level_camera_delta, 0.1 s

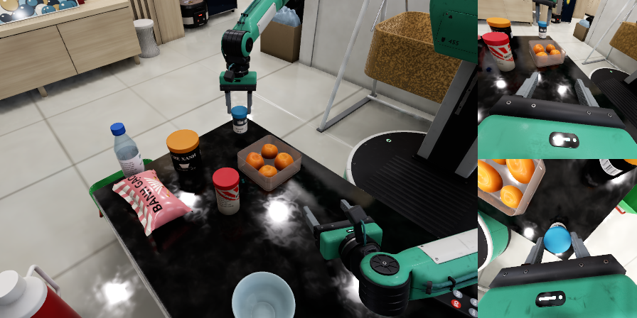R -23 540 825, -1 99 -13, -100 0 8, 54. L 167 530 402, -18 31 93, 98 0 18, 76. Camera 654, -3 68 73, 100 4 0

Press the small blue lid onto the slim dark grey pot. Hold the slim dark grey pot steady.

R494520512500500500487 L500500500
